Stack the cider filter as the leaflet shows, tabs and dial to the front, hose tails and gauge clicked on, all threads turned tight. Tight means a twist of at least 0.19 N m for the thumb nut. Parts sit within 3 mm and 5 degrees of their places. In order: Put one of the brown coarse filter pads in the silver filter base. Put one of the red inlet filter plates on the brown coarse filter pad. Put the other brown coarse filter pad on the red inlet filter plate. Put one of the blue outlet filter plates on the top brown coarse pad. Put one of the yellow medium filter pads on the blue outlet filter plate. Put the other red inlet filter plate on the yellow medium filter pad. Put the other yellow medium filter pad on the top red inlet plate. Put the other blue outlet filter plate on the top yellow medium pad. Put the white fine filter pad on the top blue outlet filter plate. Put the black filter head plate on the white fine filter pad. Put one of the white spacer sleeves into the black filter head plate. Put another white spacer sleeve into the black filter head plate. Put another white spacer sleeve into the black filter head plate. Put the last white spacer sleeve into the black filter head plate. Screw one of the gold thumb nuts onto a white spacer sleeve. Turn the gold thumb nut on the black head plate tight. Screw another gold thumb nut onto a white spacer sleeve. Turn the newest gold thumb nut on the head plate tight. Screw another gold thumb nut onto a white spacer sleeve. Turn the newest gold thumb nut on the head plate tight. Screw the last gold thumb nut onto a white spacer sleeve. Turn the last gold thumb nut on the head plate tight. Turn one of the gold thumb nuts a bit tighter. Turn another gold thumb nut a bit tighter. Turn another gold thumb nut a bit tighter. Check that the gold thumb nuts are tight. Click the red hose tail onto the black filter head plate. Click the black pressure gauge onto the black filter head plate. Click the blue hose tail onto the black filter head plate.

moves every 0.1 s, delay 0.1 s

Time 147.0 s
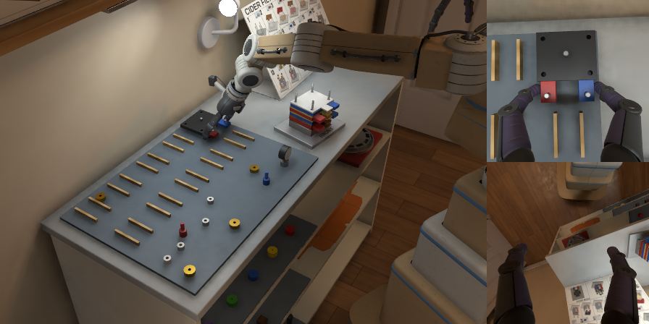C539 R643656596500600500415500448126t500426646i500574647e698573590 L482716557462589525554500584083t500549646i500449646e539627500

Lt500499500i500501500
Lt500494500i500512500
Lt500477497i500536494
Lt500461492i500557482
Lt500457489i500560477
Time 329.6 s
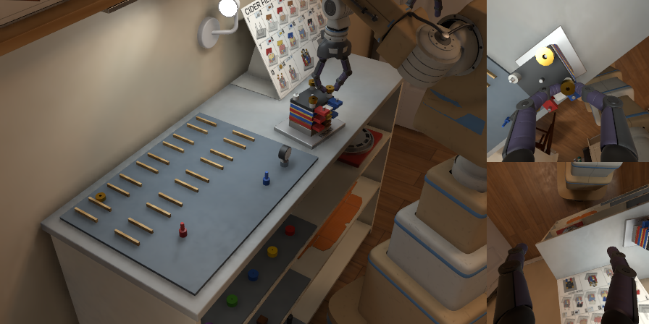C539 R625656607500600500416500445126t500426646i500574647e679573602 L560689567500600500598500519019t500518646i500483646e542589523

L501499499500552500500
L501499499500549500500
L501498499501530500500
L501499499501511500500
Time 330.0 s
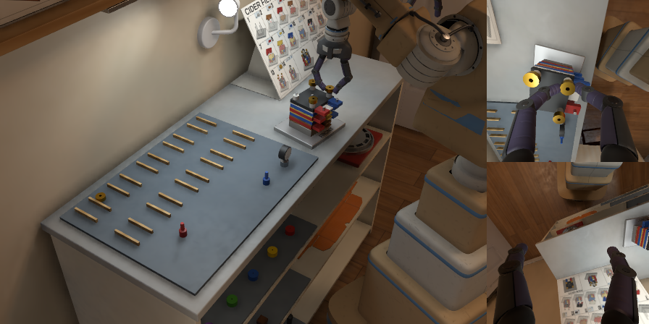C539 R625656607500600500416500445126t500426646i500574647e679573602 L560689567500600500586500449019t500518646i500483646e544587523

L501499499500502500500
hold
hold
Lt500493497i500509497
Lt500498499i500503499
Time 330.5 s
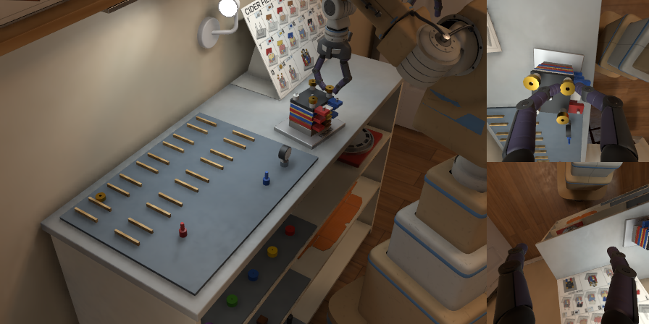C539 R625656607500600500416500445126t500426646i500574647e679573602 L560689567500600500584500445019t500518645i500483646e544586523

L501498500500498500500t500501500i500499500
L501498500500493500500t500503500i500497500
L501499500500475500500t500503500
L501499499500457500500
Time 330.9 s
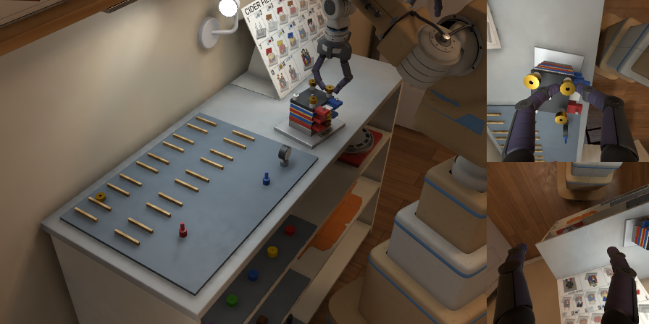C539 R625656607500600500416500446126t500426646i500574647e679573602 L560689567500600500589500453023t500520645i500480646e544587523

L501499499500449500500t500502500i500499500
L501499499500446501500i500498500
L501499499500447501500
L501498499500448500500t500501501i500499501
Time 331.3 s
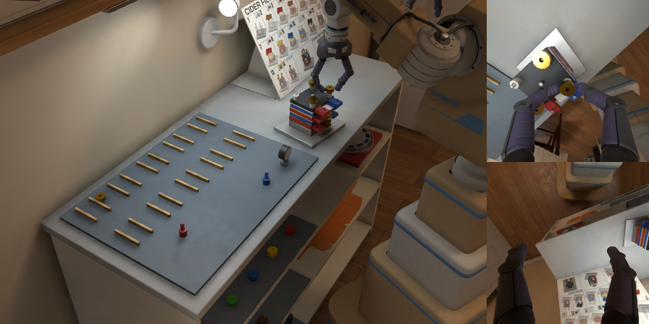C539 R625656607500600500416500445126t500426646i500574647e679573602 L560689567500600500596500528027t500522645i500478646e541590523

L500499499500447500500i500499501
L500499499500447500500e497507501
L501499499500446500500
L501499499500448500500
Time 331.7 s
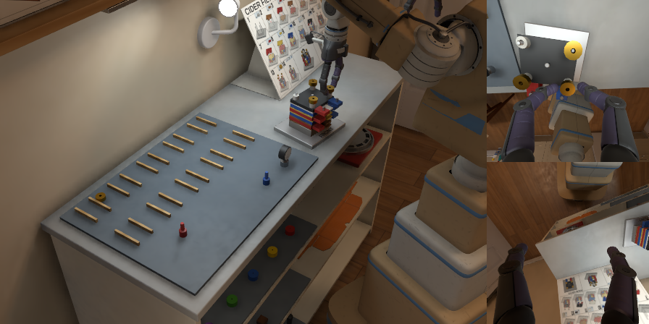C539 R625656607500600500416500445126t500426646i500574647e679573602 L560689567500600500547500588030t500523646i500477647e539594523

L501499499500446501500
L501499499500447501500
L501499499500447500500
L501499499500446500500e501501501
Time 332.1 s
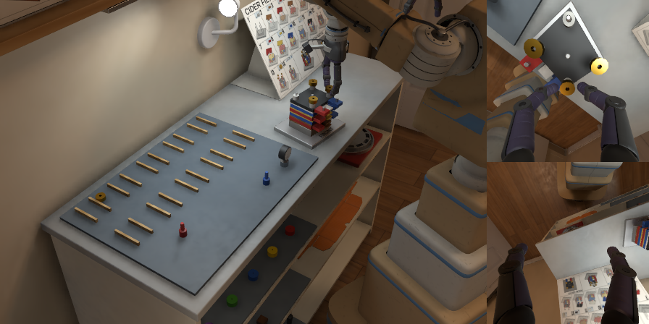C539 R625656607500600500416500445126t500426646i500574647e679573602 L560689567500600500469500595030t500523646i500477647e537598523

L501498499500448500500
L501498499500447500500e500502501
L501499499500447500500e501498501
L501499499500447500500
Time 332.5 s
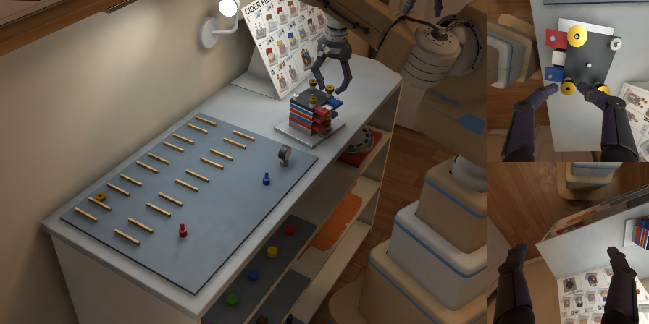C539 R625656607500600500416500445126t500426646i500574647e679573602 L560689567500600500406500535030t500523646i500477647e537598523

L501498499500448500500e502499501
L500499499500446500500
L501498499500446500500e500502501
L501499498500447500500e501499501
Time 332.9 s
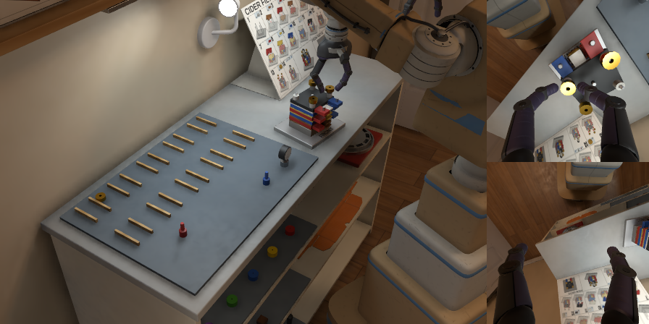C539 R625656607500600500416500446126t500426646i500574647e679573602 L560689567500600500406500467030t500523646i500477647e537599523

L501499499500447500500
L501499499500451500500e501500501
L501498499500470500500
L501498499500489500500e502497501
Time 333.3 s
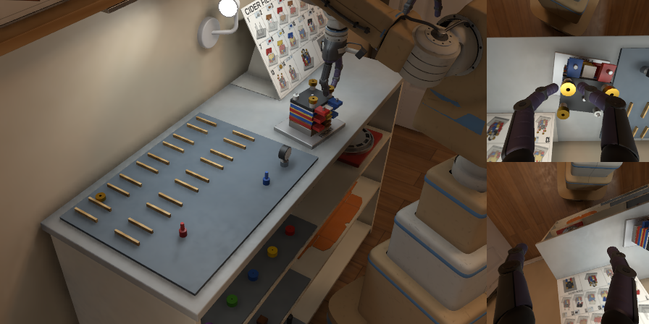C539 R625656607500600500416500445126t500426646i500574647e679573602 L560689567500600500452500412030t500523646i500477647e537599523

hold
Lt500494500i500505500
hold
Lt500494500i500506500
